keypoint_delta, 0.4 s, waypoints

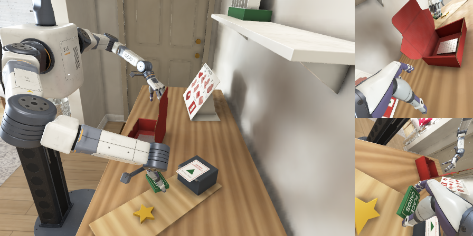R -40 584 624, 30 94 15, -48 1 88, 86, tips 15 -4 125, 23 97 125, 6 97 125, -10 42 56, -22 41 51. L -90 539 1232, 15 98 -10, -64 17 75, 96, tips 15 12 122, 23 -106 124, 6 -107 126, -10 -40 66, -21 -39 60. Camera 1485, 3 46 89, 100 -6 0

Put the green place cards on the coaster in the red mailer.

R413483587457500462561499459t500519502i499488501m500491500r500500500l500500500 L500500500502499497497501504t500500500i500500500m500500500r500500500l500500499
